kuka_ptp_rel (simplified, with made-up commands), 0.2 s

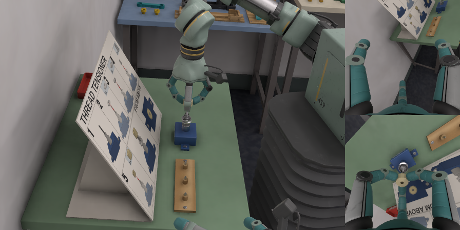R joints 116 33 -105 112 -101 99 -151, 438 -131 109, 0 0 -100, 96 27 0, 20, tips 0 -19 132, 15 9 131, -15 8 132. L joints -25 126 -8 82 2 75 144, 514 415 207, 45 -77 -44, -85 -52 4, 142, tips 0 82 147, 71 -41 147, -71 -41 147. Torso joints 266. Base. Camera 679 816 742, -17 -81 -56, -98 17 5

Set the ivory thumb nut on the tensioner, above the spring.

R: PTP_REL {A1 -0.43, A2 -0.13, A3 -0.14, A4 0.15, A5 -0.31, A6 -0.37, A7 -0.11}
R: GRIP(4.9)
